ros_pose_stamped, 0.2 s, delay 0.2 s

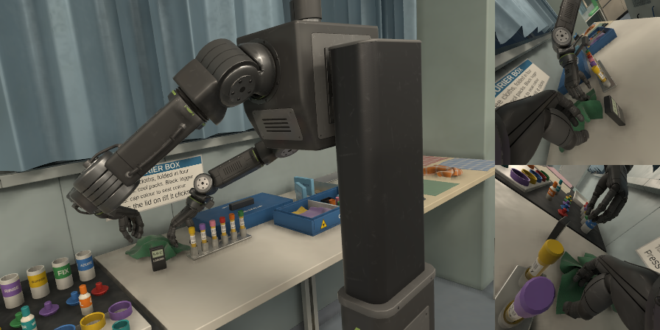R 548 92 29, 0 1 -100, 41 91 1, 35, tips 12 16 105, 18 64 105, 3 63 105, -11 63 102, -23 65 92. L 541 253 103, 3 -11 -99, -26 96 -11, 14, tips 13 -26 104, 18 -53 105, 4 -53 105, -10 -53 102, -23 -55 92. Base. Camera -464 632 473, 76 -63 -19, -65 -75 -10
right_pose: {position: {x: 0.5481, y: 0.0923, z: 0.0291}, orientation: {x: 0.211, y: 0.977, z: 0.005, w: 0.001}}
right_gripper: {position: 0.0352}
right_thumb: {thumb_x: 0.0124, thumb_y: 0.0157, thumb_z: 0.1046}
right_index: {index_x: 0.0176, index_y: 0.0635, index_z: 0.1053}
right_middle: {middle_x: 0.0031, middle_y: 0.0634, middle_z: 0.1053}
right_ring: {ring_x: -0.0108, ring_y: 0.0634, ring_z: 0.1022}
right_little: {little_x: -0.0232, little_y: 0.0652, little_z: 0.0918}
left_pose: {position: {x: 0.5413, y: 0.2527, z: 0.1035}, orientation: {x: -0.131, y: 0.990, z: -0.055, w: 0.008}}
left_gripper: {position: 0.0142}
left_thumb: {thumb_x: 0.0127, thumb_y: -0.0261, thumb_z: 0.1041}
left_index: {index_x: 0.0178, index_y: -0.0527, index_z: 0.1052}
left_middle: {middle_x: 0.0036, middle_y: -0.0530, middle_z: 0.1049}
left_ring: {ring_x: -0.0103, ring_y: -0.0535, ring_z: 0.1019}
left_little: {little_x: -0.0230, little_y: -0.0548, little_z: 0.0918}
base: {forward: 0.0000, left: 0.0000, turn_left: 0.000}

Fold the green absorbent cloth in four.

right_pose: {position: {x: 0.5482, y: 0.0924, z: 0.0197}, orientation: {x: 0.211, y: 0.977, z: 0.005, w: 0.001}}
right_gripper: {position: 0.0355}
right_thumb: {thumb_x: 0.0125, thumb_y: 0.0155, thumb_z: 0.1046}
right_index: {index_x: 0.0176, index_y: 0.0628, index_z: 0.1052}
right_middle: {middle_x: 0.0032, middle_y: 0.0632, middle_z: 0.1052}
right_ring: {ring_x: -0.0108, ring_y: 0.0635, ring_z: 0.1022}
right_little: {little_x: -0.0231, little_y: 0.0647, little_z: 0.0917}
left_pose: {position: {x: 0.5415, y: 0.2529, z: 0.0945}, orientation: {x: -0.132, y: 0.990, z: -0.055, w: 0.008}}
left_gripper: {position: 0.0144}
left_thumb: {thumb_x: 0.0128, thumb_y: -0.0258, thumb_z: 0.1041}
left_index: {index_x: 0.0178, index_y: -0.0527, index_z: 0.1051}
left_middle: {middle_x: 0.0032, middle_y: -0.0527, middle_z: 0.1049}
left_ring: {ring_x: -0.0104, ring_y: -0.0534, ring_z: 0.1019}
left_little: {little_x: -0.0229, little_y: -0.0551, little_z: 0.0918}
